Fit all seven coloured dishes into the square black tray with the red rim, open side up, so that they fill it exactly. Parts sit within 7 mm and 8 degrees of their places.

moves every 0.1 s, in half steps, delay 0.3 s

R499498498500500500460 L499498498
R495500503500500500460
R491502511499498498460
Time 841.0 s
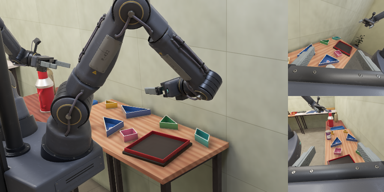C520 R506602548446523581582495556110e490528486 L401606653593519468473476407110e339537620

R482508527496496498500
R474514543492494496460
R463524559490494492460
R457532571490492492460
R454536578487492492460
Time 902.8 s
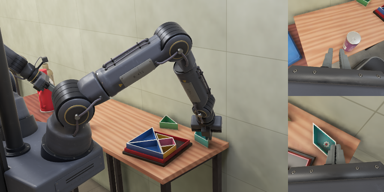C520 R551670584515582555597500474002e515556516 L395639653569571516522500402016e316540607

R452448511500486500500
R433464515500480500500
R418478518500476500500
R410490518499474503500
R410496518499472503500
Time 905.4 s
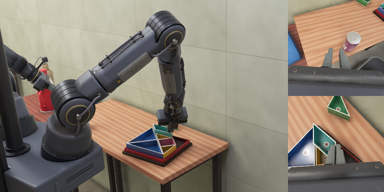C520 R514665591493582557599500513002e512551515 L395639653569571516522500402016e316540607

R499506498
hold
R500500500
hold
hold
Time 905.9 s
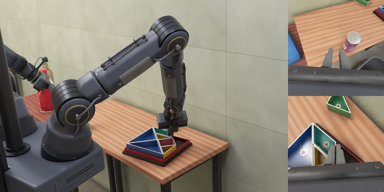C520 R514668591493582557599500513002e514554515 L395639653569571516522500402016e316540607

R499498498500498500514
hold
R499498498500500500500
R501498497
hold
hold
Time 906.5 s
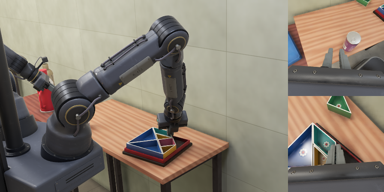C520 R514668591492582557599500513016e513554516 L395639653569571516522500402016e316540607

R500496500
R499478498
R499458498
R498450501500504500500
R499456506500508500500
R500474510502516499500
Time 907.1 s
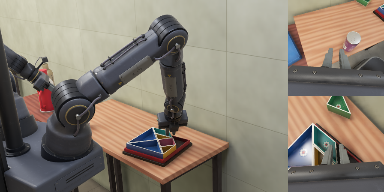C520 R514664591492582557599500513016e511550516 L395639653569571516522500402016e316540607

R502490513503524501500
R500498517503532501500
R500500522503536501500
R500500522502538499500e521528495
R503498522502538499500e517528503
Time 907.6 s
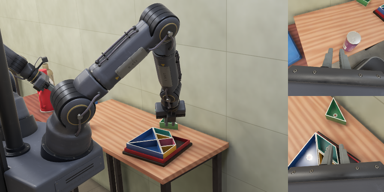C520 R514658594502581558600500496016e509546515 L395639653569571516522500402016e316540607

R502496523503538498500e516528509
R499498520504538499500
R500498522503538498500
R502498520502538499500
R502498520502538499500
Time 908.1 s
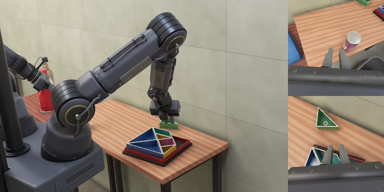C520 R514658600521580556594500465016e513554516 L395639653569571516522500402016e316540607

R501498519503538498500
R498498518503538498500
R498498518502538499500
R500498517501538497500
R501498519501538497500
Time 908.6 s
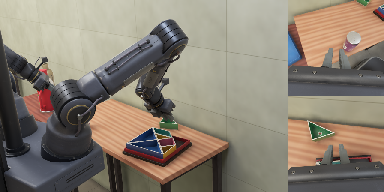C520 R515658606540579547576500435016e513559526 L395639653569571516522500402016e316540607

R500498517501536497500
R499500516501538497500
R499498516502538496500
R498498518502538496500
R499498516501538497500
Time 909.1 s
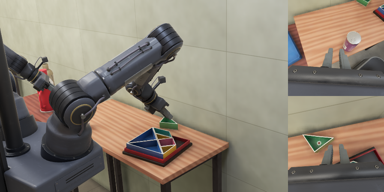C520 R515658611557577529546499411016e509564540 L395639653569571516522500402016e316540607

R497498517502538499500
R497498517501538497500
R497498517501538497500
R497498514501536497500
R497498514501536497500
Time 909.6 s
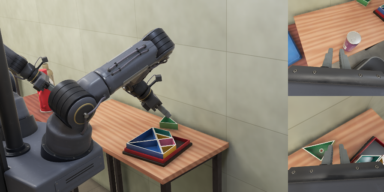C520 R514658616564576510515500401016e503570553 L394639653569571516522500402016e316540607

R496506515501538497500
R494512516501538497500
R495516513499532498500
R497516509499526498500
R497514507501520497500
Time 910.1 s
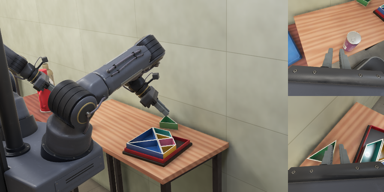C520 R513659621565574484477500403016e495578564 L394639653569571516522500402016e316540607

R499508503501512497500
R500504500
R501500497
R501500497501500502500
hold
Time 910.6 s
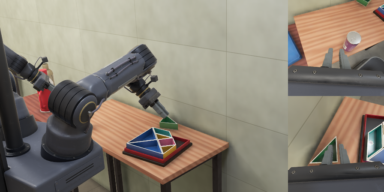C520 R512662623563573474462500408016e490585570 L394639653569571516522500402016e316540607

R501500497
R499510498
R499522498
R499534498502502499500
R501536497
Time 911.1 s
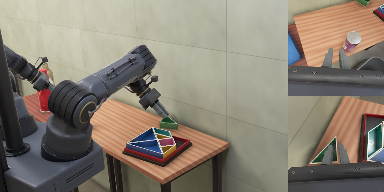C520 R512663623563573474462500408016e490585569 L394639653569571516522500402016e316540607

R501532497
R501520497
R501510497
hold
hold
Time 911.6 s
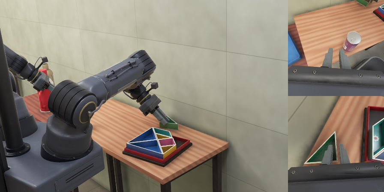C520 R512671623563573474461500408016e489590571 L394639653569571516522500402016e316540607

hold
hold
hold
R501496497
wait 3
R501500497500500500484
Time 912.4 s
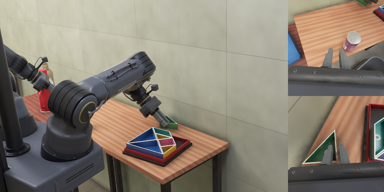C520 R512672623563573474461500408016e489590571 L394639653569571516522500402016e316540607

hold
hold
hold
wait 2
R499488498
R499472498
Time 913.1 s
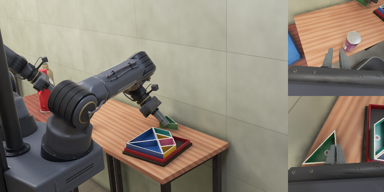C520 R512672623563573474461500408002e489591571 L394639653569571516522500402016e316540607

R502454499500498500500
R502444496500494500500
R505442494501488502500e521460478
R508452490500480500500
R509462489500472500500
